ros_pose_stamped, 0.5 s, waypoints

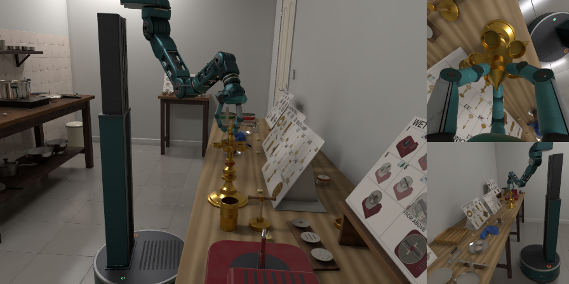R 377 -465 282, 1 -1 -100, -36 93 -1, 31, tips 0 -23 153, 20 12 152, -21 12 152. Base. Camera 194 -1569 535, 10 96 -26, 99 -10 4
pose: {position: {x: 0.3766, y: -0.4650, z: 0.2816}, orientation: {x: -0.185, y: 0.983, z: -0.006, w: 0.002}}
gripper: {position: 0.0311}
thumb: {thumb_x: 0.0000, thumb_y: -0.0234, thumb_z: 0.1525}
index: {index_x: 0.0203, index_y: 0.0117, index_z: 0.1524}
middle: {middle_x: -0.0214, middle_y: 0.0124, middle_z: 0.1520}
base: {forward: 0.0000, left: 0.0000, turn_left: 0.000}

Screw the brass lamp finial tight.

pose: {position: {x: 0.3767, y: -0.4644, z: 0.2809}, orientation: {x: 0.183, y: 0.983, z: -0.002, w: 0.000}}
gripper: {position: 0.0091}
thumb: {thumb_x: 0.0000, thumb_y: -0.0063, thumb_z: 0.1453}
index: {index_x: 0.0000, index_y: -0.0001, index_z: 0.1414}
middle: {middle_x: -0.0014, middle_y: 0.0012, middle_z: 0.1421}
base: {forward: -0.0002, left: 0.0000, turn_left: 0.000}
